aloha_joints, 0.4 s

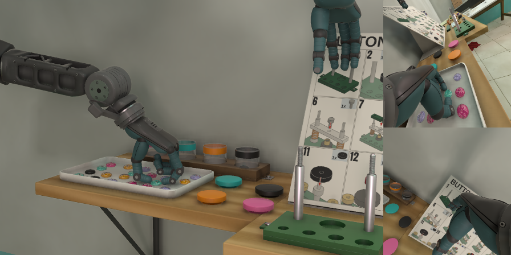R joints 13 131 -52 144 22 -17 94, 331 -415 251, 0 0 -100, 100 0 0, 96, tips 15 -12 123, 21 106 124, 4 106 125, -13 107 122. L joints 37 24 -88 102 30 -45 13, 311 -87 0, 0 0 -100, -31 95 0, 10, tips 17 -28 107, 18 -62 108, 6 -44 74, -10 -40 66. Torso joints 518. Camera -616 -686 312, 86 48 -17, 49 -87 0
[0.637, 0.425, -1.544, 1.785, 0.519, -0.787, 0.235, 0.10, 0.017, -0.028, 0.107, 0.018, -0.062, 0.108, 0.006, -0.044, 0.074, -0.010, -0.040, 0.066, 0.231, 2.295, -0.901, 2.507, 0.381, -0.301, 1.632, 1.00, 0.015, -0.012, 0.123, 0.021, 0.106, 0.124, 0.004, 0.106, 0.125, -0.013, 0.107, 0.122, 0.518]

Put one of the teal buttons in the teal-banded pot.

[0.648, 0.434, -1.535, 1.821, 0.527, -0.817, 0.241, 0.06, 0.018, -0.032, 0.105, 0.019, -0.058, 0.106, 0.006, -0.044, 0.071, -0.010, -0.040, 0.063, 0.231, 2.295, -0.900, 2.507, 0.381, -0.301, 1.632, 1.00, 0.015, -0.012, 0.123, 0.021, 0.106, 0.124, 0.004, 0.106, 0.125, -0.013, 0.107, 0.122, 0.518]
